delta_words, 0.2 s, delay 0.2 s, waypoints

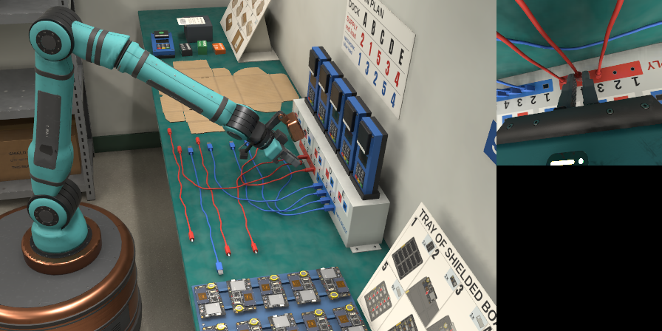R 172 1043 1526, 73 66 15, -20 0 98, 12. Base. Camera 1098, 2 57 82, 100 -3 0

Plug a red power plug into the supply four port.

R right 2 down 3 away 1 tipaway 0 close 12 B500500500
